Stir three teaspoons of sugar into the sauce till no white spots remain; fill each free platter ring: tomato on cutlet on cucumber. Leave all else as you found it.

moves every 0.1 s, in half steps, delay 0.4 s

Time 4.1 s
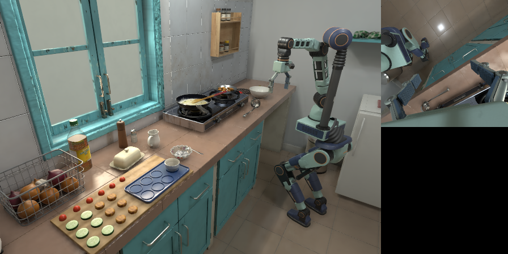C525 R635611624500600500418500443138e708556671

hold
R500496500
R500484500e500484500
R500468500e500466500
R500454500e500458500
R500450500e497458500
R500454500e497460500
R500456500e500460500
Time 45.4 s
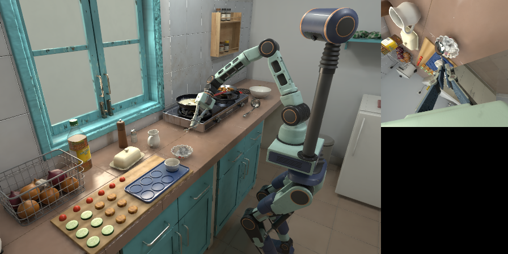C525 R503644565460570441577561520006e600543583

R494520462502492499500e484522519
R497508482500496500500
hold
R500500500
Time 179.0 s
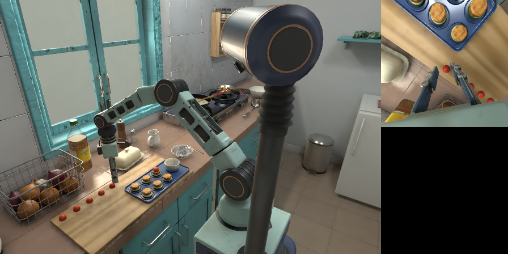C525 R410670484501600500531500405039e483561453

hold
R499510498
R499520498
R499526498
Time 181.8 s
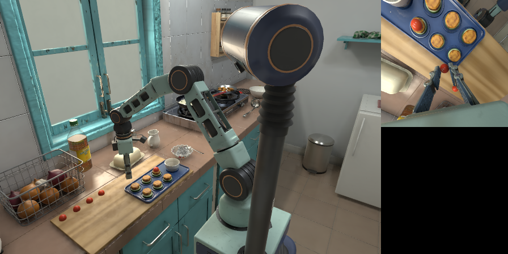C525 R431664484499600500531500405026e495549449

R581500502
R557500503
R528500501
hold
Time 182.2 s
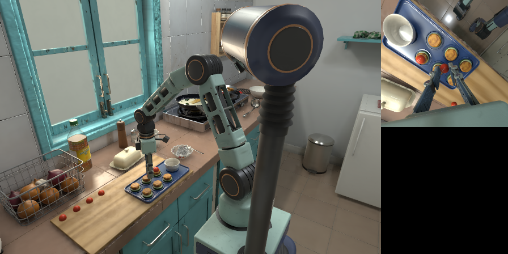C525 R454664485499600500531500405026e509541445

hold
hold
hold
R510502513
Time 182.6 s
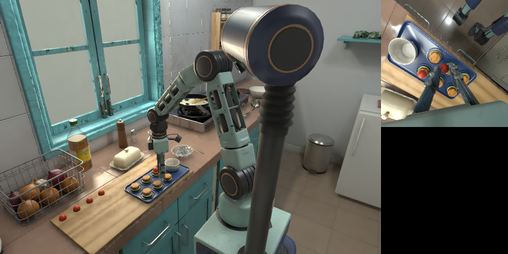C525 R465664485500600500531500405026e516537442

R518504524
R522508533
R523510535
R519514526
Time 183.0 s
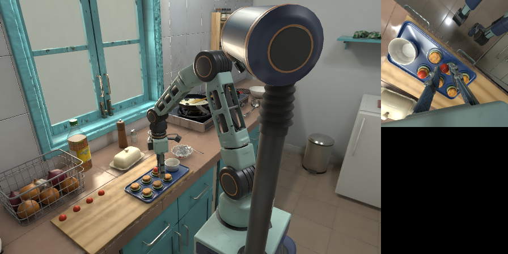C525 R465665486500600500532500405026e515537442

R510516513
R502516503
R500514500500500500507
hold
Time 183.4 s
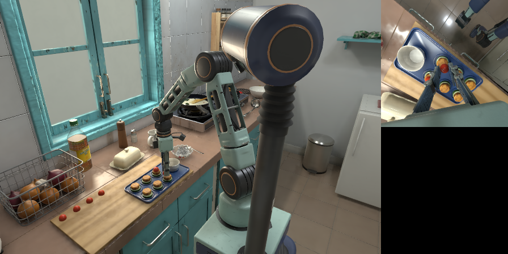C525 R470666493500600500531500405026e516538446

R500502500
hold
hold
hold
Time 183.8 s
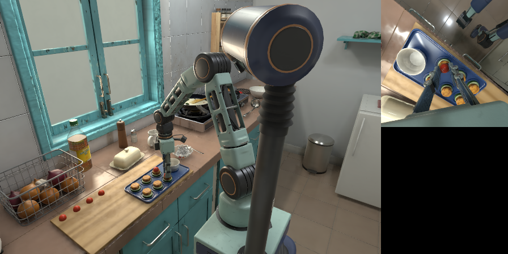C525 R470670494500600500531500405031e516540448

R499478498
R493458498500500500506
R462460489
R429478478
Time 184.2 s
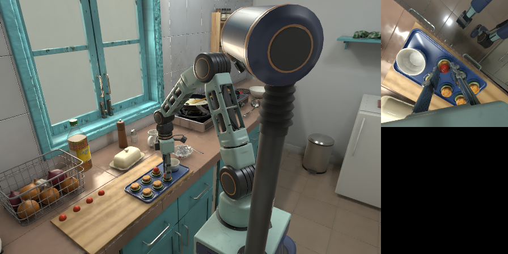C525 R470670494500600500531500405033e515540448

R407496472
R401508471
R397514469
R396516467
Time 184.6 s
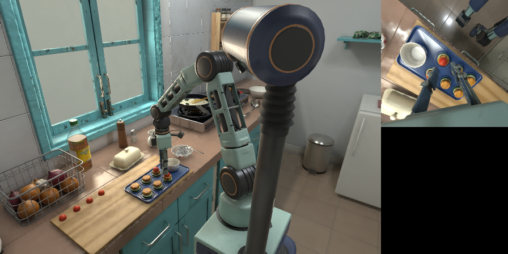C525 R465663492500600500531500405039e516538445

R399514471
R397514469
R396514467501500502500
R397514469
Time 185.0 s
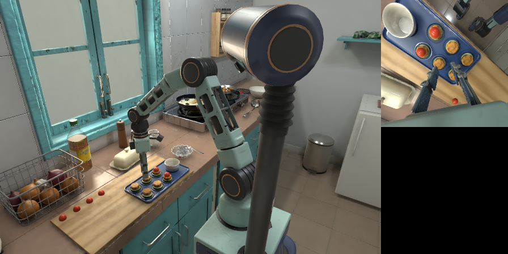C525 R443664485501600500531499405039e505543447

R399514471
R401514471
R422512476
R445508483
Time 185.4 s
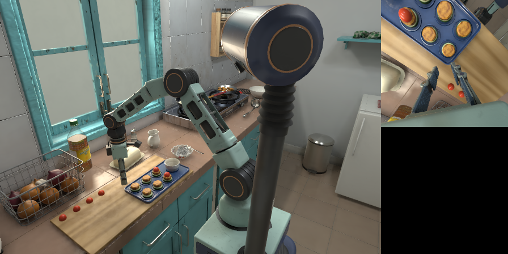C525 R420667478501600500531500405039e491551448

R472502493
R492500496
hold
hold
